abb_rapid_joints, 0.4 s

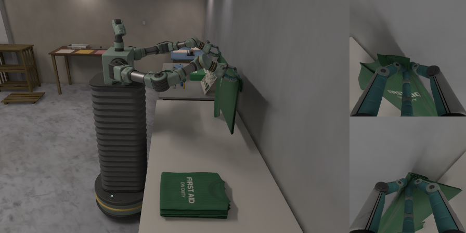R joints 90 42 -70 77 62 -62 -122, 788 -318 527, 92 1 -39, -39 0 -92, 2, tips 0 -10 146, 5 6 144, -6 7 144. L joints 92 43 -74 78 63 -62 -120, 786 320 527, 92 0 -39, 39 0 92, 2, tips 0 10 146, 6 -7 145, -5 -7 145. Torso joints 501. Base. Camera 393 -1780 983, 2 90 -44, 100 -1 2
T_ROB_R: MoveAbsJ [89.8,42.5,-70.3,77.5,62.4,-62.4,-122.0], vmax, fine, tool0;
T_ROB_R: g_MoveTo 2.0;
T_ROB_R: Set_thumb [0.0,-9.9,146.0];
T_ROB_R: Set_index [5.4,6.3,144.2];
T_ROB_R: Set_middle [-5.7,6.8,144.4];
T_ROB_L: MoveAbsJ [91.5,43.2,-73.6,78.1,62.6,-61.6,-119.9], vmax, fine, tool0;
T_ROB_L: g_MoveTo 2.3;
T_ROB_L: Set_thumb [0.0,9.7,146.4];
T_ROB_L: Set_index [5.7,-7.0,144.7];
T_ROB_L: Set_middle [-5.4,-6.8,144.9];
Set_torso [501.2];
Set_base [0.0,0.0,0.0];

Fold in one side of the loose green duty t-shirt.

T_ROB_R: MoveAbsJ [87.5,47.2,-71.0,87.6,63.0,-67.4,-115.6], vmax, fine, tool0;
T_ROB_R: g_MoveTo 0.0;
T_ROB_R: Set_thumb [0.0,5.4,137.2];
T_ROB_R: Set_index [1.0,0.2,141.0];
T_ROB_R: Set_middle [-1.2,0.2,141.1];
T_ROB_L: MoveAbsJ [89.4,48.0,-74.3,88.0,63.1,-66.3,-113.8], vmax, fine, tool0;
T_ROB_L: g_MoveTo 0.0;
T_ROB_L: Set_thumb [0.0,-5.8,137.5];
T_ROB_L: Set_index [1.0,-0.2,141.2];
T_ROB_L: Set_middle [-0.4,-0.1,141.3];
